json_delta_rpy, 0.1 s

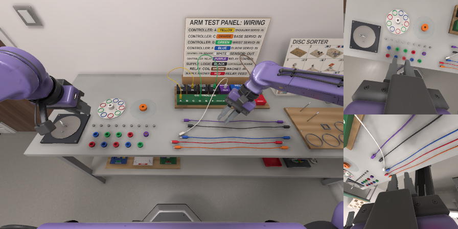R 473 -214 126, -16 41 -90, -52 -81 -27, 21. L 421 290 245, 37 0 -93, 0 -100 0, 21. Head 0 52. Camera 125 0 594, 62 0 -78, 0 -100 0

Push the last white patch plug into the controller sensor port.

{"right": {"position": {"x": -4.1, "y": 10.9, "z": -1.4}, "rotation": {"roll": 1.4, "pitch": 3.2, "yaw": -2.0}}}
